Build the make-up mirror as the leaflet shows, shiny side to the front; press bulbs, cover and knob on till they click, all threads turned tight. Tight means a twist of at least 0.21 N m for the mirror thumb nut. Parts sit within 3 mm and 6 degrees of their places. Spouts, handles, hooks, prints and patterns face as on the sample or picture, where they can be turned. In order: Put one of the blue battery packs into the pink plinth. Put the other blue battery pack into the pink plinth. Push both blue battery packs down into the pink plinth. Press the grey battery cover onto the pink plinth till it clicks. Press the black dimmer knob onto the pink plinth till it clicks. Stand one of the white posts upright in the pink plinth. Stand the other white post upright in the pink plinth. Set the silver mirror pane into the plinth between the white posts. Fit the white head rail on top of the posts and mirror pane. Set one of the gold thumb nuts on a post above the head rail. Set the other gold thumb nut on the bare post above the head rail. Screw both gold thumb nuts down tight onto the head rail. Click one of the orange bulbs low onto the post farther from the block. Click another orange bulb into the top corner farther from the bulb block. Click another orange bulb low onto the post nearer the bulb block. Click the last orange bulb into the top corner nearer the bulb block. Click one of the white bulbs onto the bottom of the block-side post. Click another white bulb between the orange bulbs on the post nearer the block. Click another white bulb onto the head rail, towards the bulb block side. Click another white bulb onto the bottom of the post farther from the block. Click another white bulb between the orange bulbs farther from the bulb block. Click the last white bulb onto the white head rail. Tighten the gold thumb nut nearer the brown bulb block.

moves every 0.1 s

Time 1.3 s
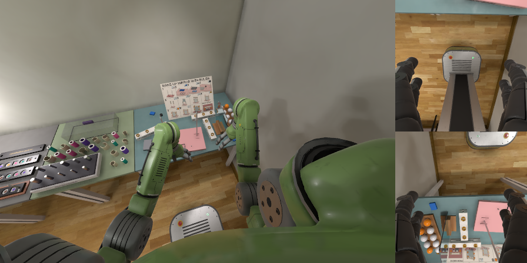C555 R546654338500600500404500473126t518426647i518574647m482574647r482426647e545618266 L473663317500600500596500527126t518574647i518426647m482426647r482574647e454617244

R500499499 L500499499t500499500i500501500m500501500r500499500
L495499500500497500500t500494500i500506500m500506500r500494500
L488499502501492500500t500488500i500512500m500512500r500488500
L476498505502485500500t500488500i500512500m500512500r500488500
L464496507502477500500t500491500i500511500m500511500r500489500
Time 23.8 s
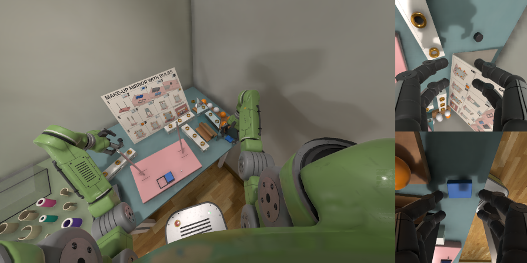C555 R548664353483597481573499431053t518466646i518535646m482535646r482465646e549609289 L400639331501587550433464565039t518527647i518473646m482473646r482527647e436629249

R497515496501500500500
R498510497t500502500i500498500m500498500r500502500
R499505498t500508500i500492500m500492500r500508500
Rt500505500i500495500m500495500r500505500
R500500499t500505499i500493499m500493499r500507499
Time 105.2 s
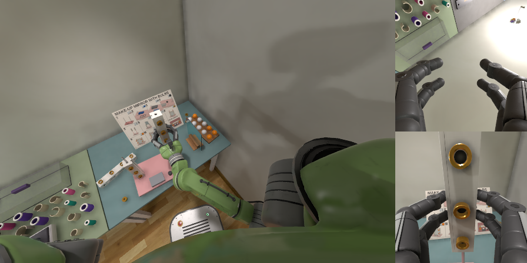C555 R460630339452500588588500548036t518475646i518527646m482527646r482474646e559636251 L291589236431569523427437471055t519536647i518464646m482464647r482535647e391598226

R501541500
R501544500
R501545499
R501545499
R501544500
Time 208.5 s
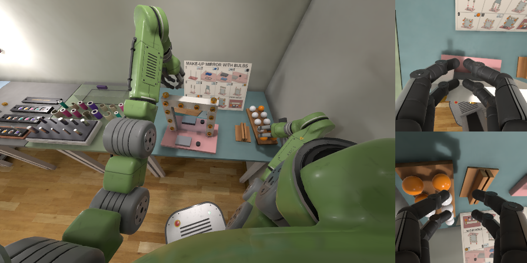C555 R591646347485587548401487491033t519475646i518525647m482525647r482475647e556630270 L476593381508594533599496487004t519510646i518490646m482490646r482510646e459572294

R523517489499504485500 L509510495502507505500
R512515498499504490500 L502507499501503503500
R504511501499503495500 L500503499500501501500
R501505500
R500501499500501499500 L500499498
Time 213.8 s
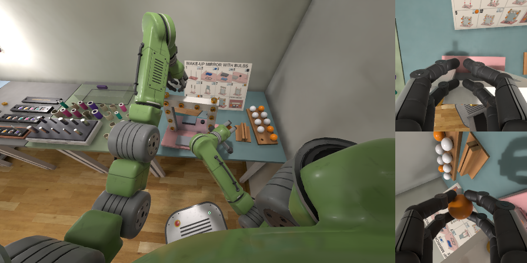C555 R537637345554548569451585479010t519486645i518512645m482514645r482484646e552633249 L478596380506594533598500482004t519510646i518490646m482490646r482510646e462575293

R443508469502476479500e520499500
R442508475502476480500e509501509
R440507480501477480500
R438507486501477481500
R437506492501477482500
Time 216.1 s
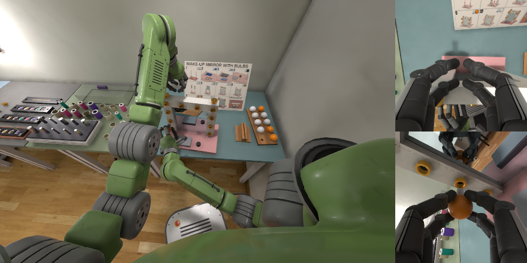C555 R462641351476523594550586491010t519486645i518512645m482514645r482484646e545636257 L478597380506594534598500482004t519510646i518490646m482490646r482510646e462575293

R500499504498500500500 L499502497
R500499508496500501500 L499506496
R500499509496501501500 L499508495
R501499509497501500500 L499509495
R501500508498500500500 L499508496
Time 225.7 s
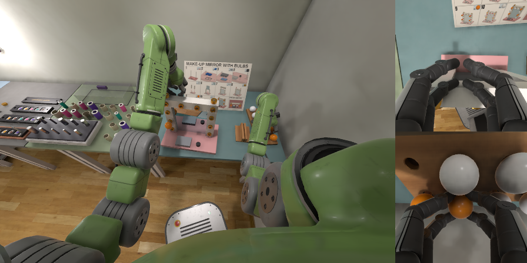C555 R611663367547588501497500600011t519486645i518514645m482514645r482486645e558631296 L477602378506594534598500482004t519510646i518490646m482489647r482510646e461580290

R499490499
R499483498
R498476498500499499500
R494466496500498496500
R486459493500496493500
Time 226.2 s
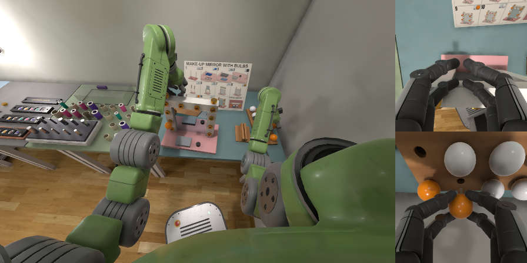C555 R610653366549587502495500600011t519486645i518514645m482514645r482486645e557628297 L477602378506594534598500482004t519510646i518490646m482489647r482510646e461580290

R470460487502492489500 Lr500502501
R455465481504487487500
R446473477505485487500
R443480475506484488500
R440486475507483489500 Lr500501501
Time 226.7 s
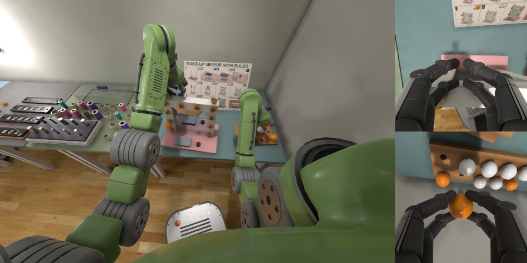C555 R587636358563574522472495596011t519486645i518514645m482514645r482486645e546633280 L477602378506594534598500482004t519510646i518490646m482490647r482511647e461580290

R440490476507482490500
R440493476508482491500
R439494476508482491500
R438495478509482491500 Lr500501500
R438496479510482491500
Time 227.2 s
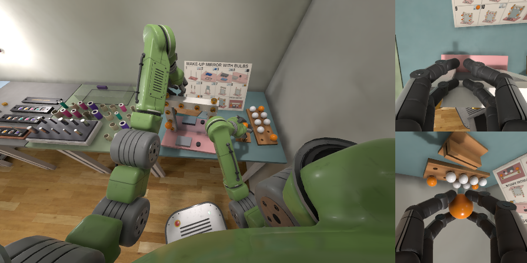C555 R555631347562557554441490580011t519486645i518514645m482514645r482486645e545639257 L478602378506594534598500482004t519510646i518490646m482489647r482511647e461580290

R438496479512482491500
R438496480512482491500
R437496482513483490500
R437496484515484490500
R437495486516484489500
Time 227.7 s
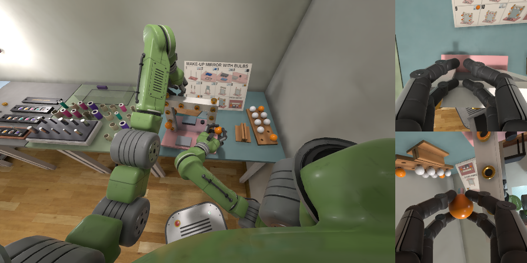C555 R522628339549531581417487555011t519486645i518514645m482514645r482486645e551641252 L477602378506594534598500482004t519510646i518490646m482489647r482510647e461580290

R436493487517484487500
R436491490518486486500
R437489493519487485500
R437486497520488483500
R438483501521489482500
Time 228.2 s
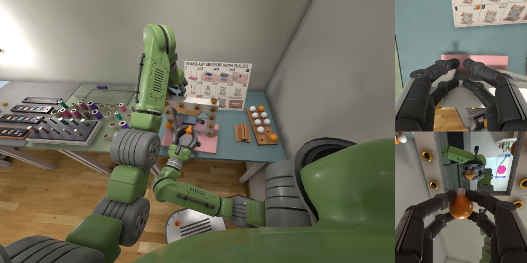C555 R489622336531490595405497531011t519486645i518514645m482514645r482486645e542644257 L478602378506594534598500482004t519510646i518490646m482489647r482511647e461580290

R441480508521489480500
R445479515519490479500
R457482523514492482500 Lm500499500
R470485528510493485500
R484491525505494490500
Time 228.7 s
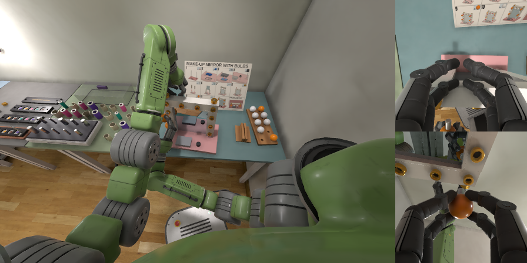C555 R464611346509456589404521520011t519486645i518514645m482514645r482486645e530643262 L478602378506594534598500482004t519510646i518490646m482490646r482511647e461580290

R493496518501496494500
R498498509
hold
hold
hold
hold
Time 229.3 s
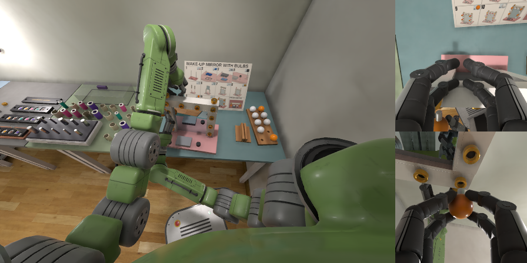C555 R462610351503455589405526517011t519486645i518514645m482514645r482486645e530643263 L478602378506594534598500482004t519510646i518490646m482489647r482511646e461580290

Lm500498501
hold
Lr500500499
Lr500500499
hold
Lr500500501
hold
R500500499501500500500
R500500502502500499500
R500499506502500499500
R501499507
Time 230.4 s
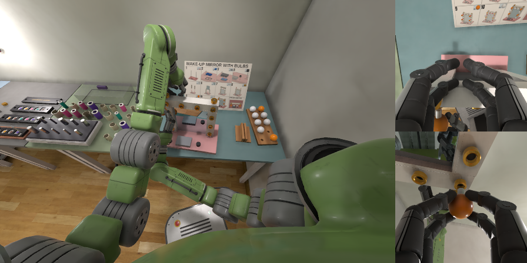C555 R462610353503453588405526517011t519486645i518514645m482514645r482486645e529643263 L478602378506594534598500482004t519510646i518490646m482489647r482510647e461580290

R501499507501501500500
R501499506
R501499504
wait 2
R499499499
hold
Rt499514493i500478489m500477489r500524488 L499502497
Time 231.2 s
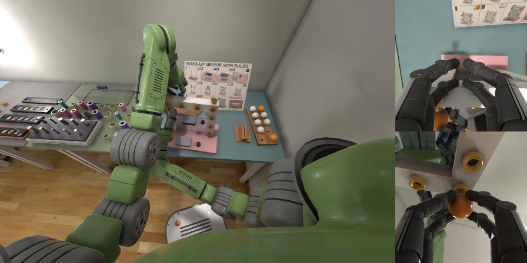C555 R463610356504453588405526518011t519486645i518514645m482514645r482486645e528643265 L478602378506594534598500482004t519510646i518490646m482489647r482510647e461580290

R500500501t499521489i500469482m500469482r500532482 L499505496m500499500
R501500503m500468482r500533481 L499508495r500501499
R501499505t499521489i500469482
R501499508m500469482 Lr500501500
R502500510500500500500
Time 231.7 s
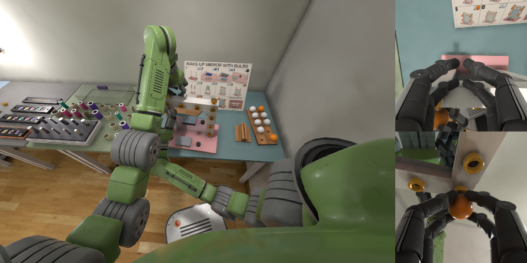C555 R463610358504452588405526518007t520488644i518512644m482513644r482486645e528643266 L478602379506594535598501482004t519510646i518490646m482490646r482511646e461580291

R502500511 L499508496m500498501
hold
hold
R501500508499500500500 L499505496
R501500505t499519490i500471484m500470483r500532482 L499502497
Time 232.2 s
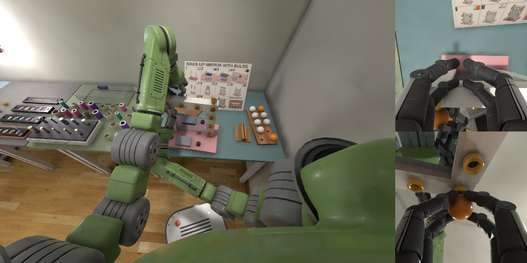C555 R463610359503452587405526518007t520489644i518511643m482513644r482486644e528643267 L478602379506594534598501482004t519510646i518490646m482490647r482510646e461580292

R500499502t499512494i500480490m500479490r500523489 L499501497
R500499500t499498500i500498499m500497499r500505498
R500499500500500500500t499488503i500512503m500511503r500491502 Lr500500501
Rt499486503i500514503m500513503r500489502
Rt498486503i500515503m500514503r500488502
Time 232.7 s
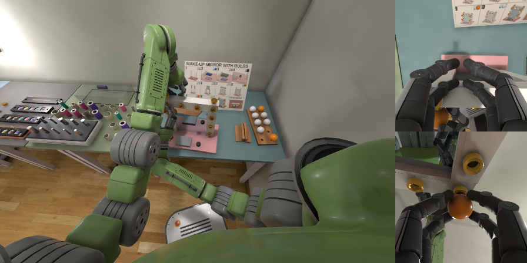C555 R463610358503452588405526518024t519479646i518519646m482520646r482480646e528643265 L478602379506594534598500482004t519510646i518490646m482490647r482511647e461580290

Rt499494501i500508501m500507501
R499501495t499500500i500502500m500502500r500498500 L500499498
R499503491i500499500r500501500 L500497499
R499506485m500499500 L500492500
R500509480 L502487502r500500499
